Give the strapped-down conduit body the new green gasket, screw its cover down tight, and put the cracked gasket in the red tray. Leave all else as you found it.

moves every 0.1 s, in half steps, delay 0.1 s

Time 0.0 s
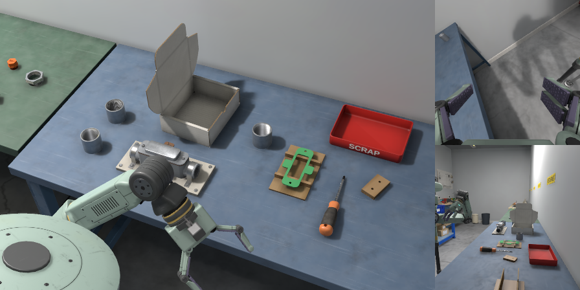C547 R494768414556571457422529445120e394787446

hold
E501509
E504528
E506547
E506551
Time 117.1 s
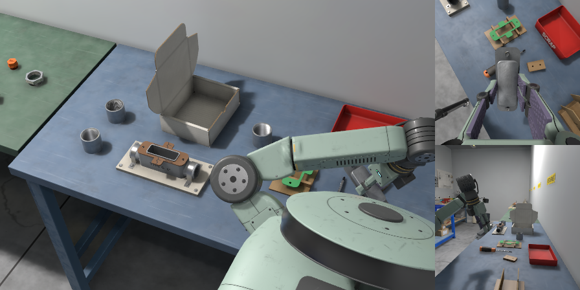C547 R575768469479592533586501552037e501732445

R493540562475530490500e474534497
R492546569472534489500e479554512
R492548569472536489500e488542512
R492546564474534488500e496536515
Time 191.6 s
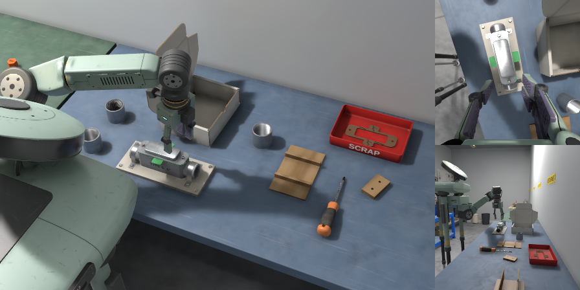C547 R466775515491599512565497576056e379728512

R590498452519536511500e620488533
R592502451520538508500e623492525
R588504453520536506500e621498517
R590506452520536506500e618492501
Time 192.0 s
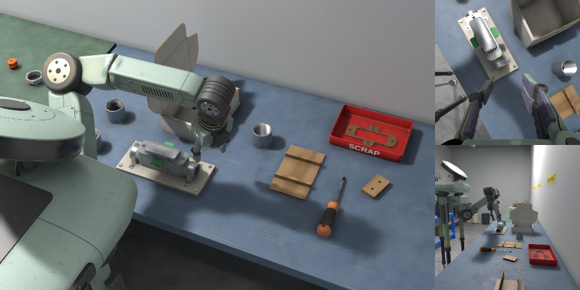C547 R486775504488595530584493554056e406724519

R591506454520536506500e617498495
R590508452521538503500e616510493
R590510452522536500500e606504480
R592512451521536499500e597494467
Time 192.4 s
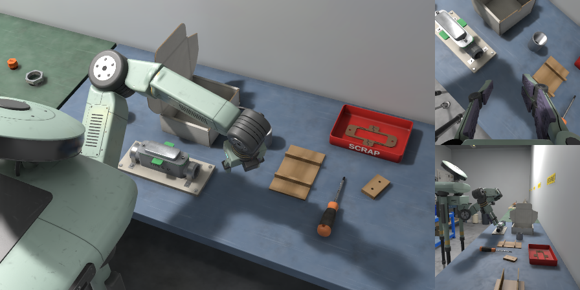C547 R506777494495588547596490528056e433724519

R589514455521536499500e593510471
R589516455521536497500e593526476
R591518454520534495500e583520469
R592520451521534492500e572510461
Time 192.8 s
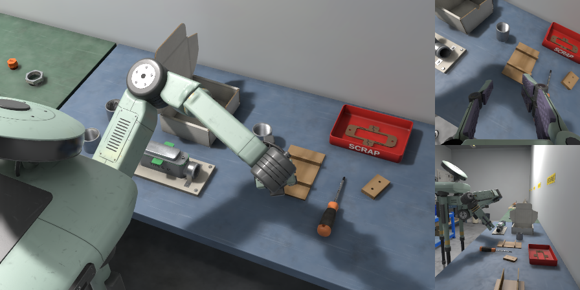C547 R526780483510579560599487500056e455726512

R590522452520536490500
R586524457520534490500
R577522461518530491500e557538479
R560518469512524492500e544542490
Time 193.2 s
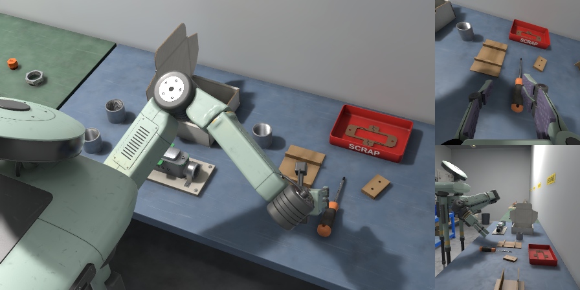C547 R545784473530568567595484474056e470728503

R541516480506516495500
R521506492503508496500
hold
R499500503500502500500
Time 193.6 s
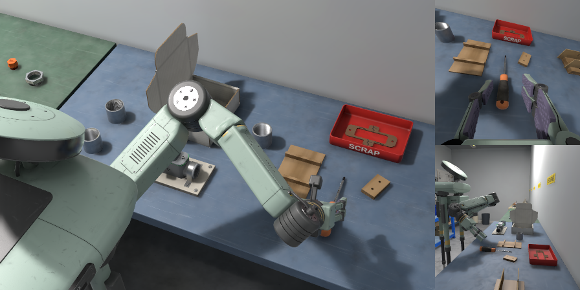C547 R553787469539563567591483463056e477733500

hold
hold
hold
R505518515500502500490
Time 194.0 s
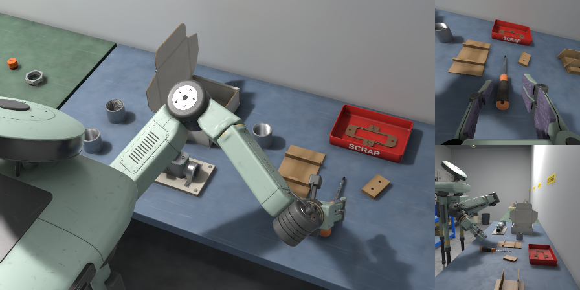C547 R553787469539563567591483463056e476733500

R509536529500504500500
R508552525500504500500
R503560512
R502550504
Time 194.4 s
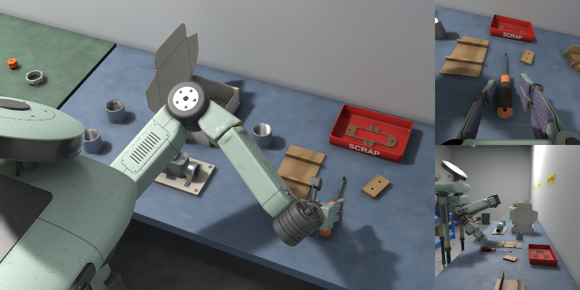C547 R554795473541563566590483461046e476737503

R500536500
R500526500
R500522500
R500514500
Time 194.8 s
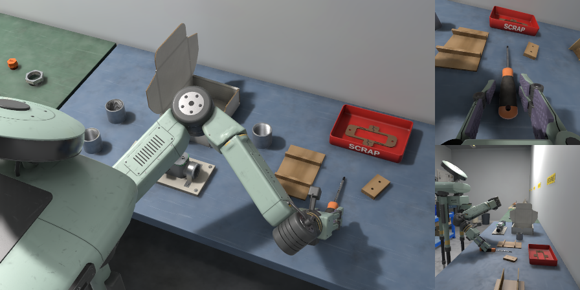C547 R554803474541563566590483461046e478741504

hold
hold
R500498500500500500460
R500500500500500500460
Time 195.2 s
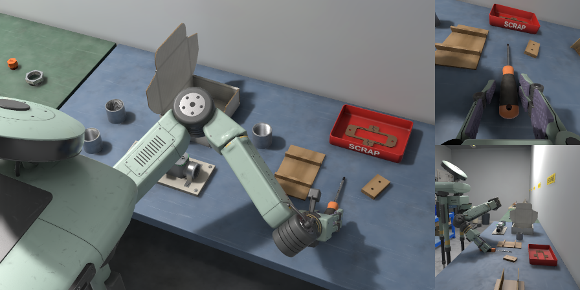C547 R554804474541563566590483460046e478742504

R500500500500500500460
R500500500500500500461
hold
hold
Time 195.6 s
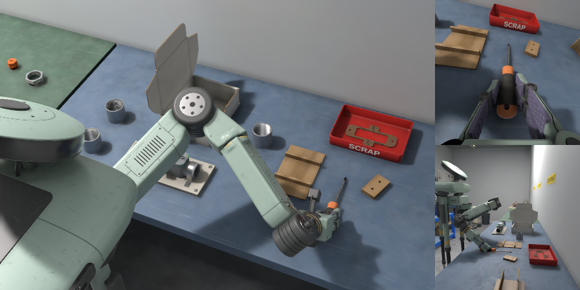C547 R554804474541563566590483460032e478742504

hold
hold
hold
hold
R500476500
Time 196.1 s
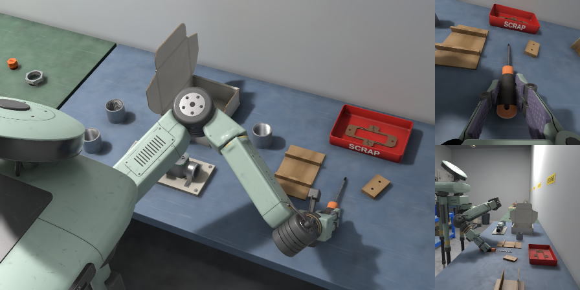C547 R554804474541563566590483460031e478742504

R498452501
R487440502
R473438504498500501500
R445444511495502504500
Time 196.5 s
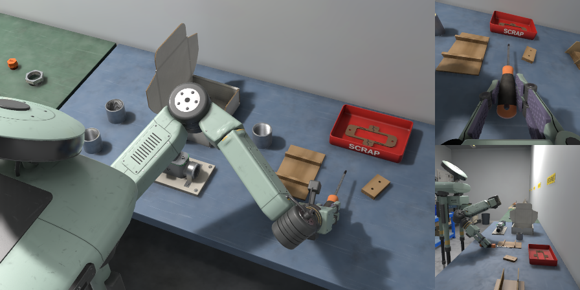C547 R553796474541564566590483460031e475738504

R417456516495502507500
R404462517495500509500
R401462516495500509500
R400462517495500509500
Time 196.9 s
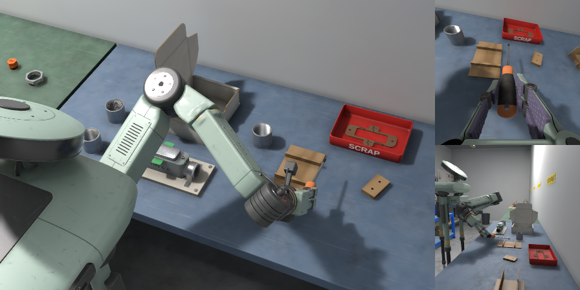C547 R537785477539568562590485460031e461731512

R399462520494500510500
R400464519494500510500
R398464518494500510500
R400464517495500509500e418514528
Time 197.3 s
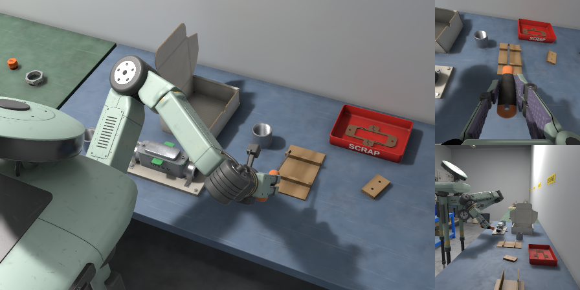C547 R515777480535573558591489459031e442728519

R398462518495500509500e412516525
R399462520494500510500e392498510
R399462520494500510500e373486494
R400462517494500510500e372494488
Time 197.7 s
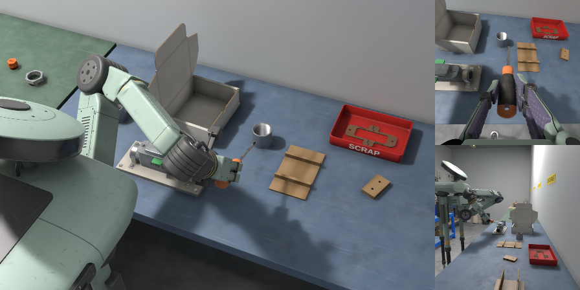C547 R492769484532577555591492458031e420730524

R400464517494500510500e368500479
R398462518494500510500e355498461
R400462517494500510500e354502446
R402464518493500508500e361514436
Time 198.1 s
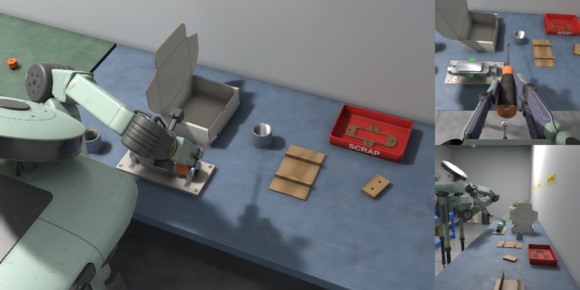C547 R467759488526582550591497458031e383730516

R408466517495500507500e372518428
R430474511496500506500e404512435
R452482507496500506500e436506449
R478490504e469500473
